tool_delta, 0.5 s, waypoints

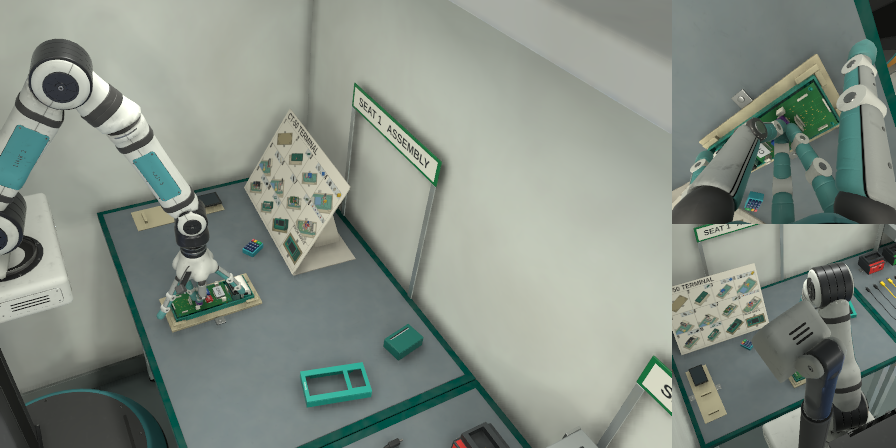R -261 1129 1051, 0 100 0, -46 0 89, 0, tips 0 -8 147, 102 -33 139, 7 4 150, -5 2 149, -101 -33 138. Base. Camera 1182, 5 64 77, 100 -7 0

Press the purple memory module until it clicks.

R500498504500500500500t500503498i504499496m494496497r504497498l499500500 B500500500
